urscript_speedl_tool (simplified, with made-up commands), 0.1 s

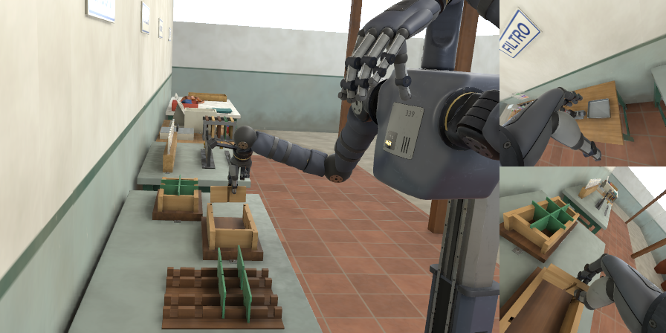R -27 456 1715, 0 100 0, -11 0 99, 9, tips 15 33 124, 24 57 126, 7 57 125, -10 40 61, -20 36 57. L 183 44 741, 0 100 0, 83 0 55, 96, tips 15 12 123, 21 -106 124, 4 -106 125, -13 -107 122, -28 -104 102. Camera 1436, 1 21 98, 100 -6 0

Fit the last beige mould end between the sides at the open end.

right: speedl(in_tool([-0.007, 0.008, 0.023, -0.07, 0.04, 0.09]), a=5)
right: rq_move(255)
right: set_thumb([0.000, 0.000, 0.000])
right: set_index([0.000, 0.000, 0.000])
right: set_middle([0.000, 0.000, 0.000])
right: set_ring([0.000, 0.000, 0.000])
right: set_little([0.000, 0.000, 0.000])
left: speedl(in_tool([0.000, 0.000, 0.000, 0.00, 0.00, 0.00]), a=5)
left: rq_move(0)
left: set_thumb([0.000, 0.000, 0.000])
left: set_index([0.000, 0.000, 0.000])
left: set_middle([0.000, 0.000, 0.000])
left: set_ring([0.000, 0.000, 0.000])
left: set_little([0.000, 0.000, 0.000])
